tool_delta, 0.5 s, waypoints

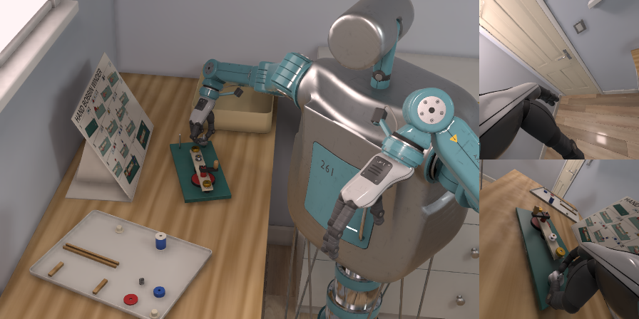R -59 1150 1840, 10 99 -6, -62 2 -78, 11, tips 18 28 107, 18 64 108, 6 44 66. L 215 684 839, 0 100 0, 76 0 65, 96, tips 15 12 123, 21 -106 124, 4 -106 125. Base. Camera 1188, 3 55 83, 100 -5 0

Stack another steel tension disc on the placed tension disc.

R499500508500500500489t500502499i500496499m500500501 L500500500
